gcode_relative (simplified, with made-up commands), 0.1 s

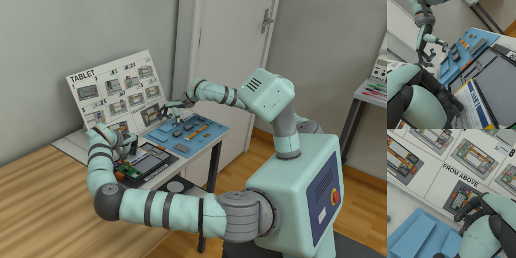R 678 -176 46, 1 35 -94, 100 0 1, 34, tips 13 7 93, 13 71 94, 6 37 62. L 648 45 30, 2 -32 -95, -8 94 -32, 0, tips 18 -37 67, 15 -40 105, 5 -37 62. Base. Camera -104 866 814, 46 -73 -52, -81 -58 10

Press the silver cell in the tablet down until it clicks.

T1 G91 G1 X3.4 Y-21.7 Z-1.2 A0.0 B0.0 C0.0 S34.6
T2 G91 G1 X0.3 Y0.3 Z-4.2
